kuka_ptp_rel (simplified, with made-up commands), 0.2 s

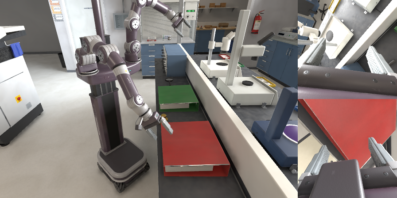R joints 1 58 29 56 -101 -19 -12, 661 -124 972, 52 32 -79, 71 36 61, 94. L joints 81 3 10 100 47 38 47, 230 635 1368, 53 50 -69, -16 -74 -65, 94. Torso joints 864. Camera 1099 -621 1536, -64 60 -48, 69 72 -2

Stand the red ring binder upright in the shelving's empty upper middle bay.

R: PTP_REL {A1 -0.46, A2 8.16, A3 -8.01, A4 -1.98, A5 -10.14, A6 -1.42, A7 6.23}
L: PTP_REL {A1 0.02, A2 -0.49, A3 0.28, A4 0.01, A5 -0.43, A6 -0.24, A7 0.57}
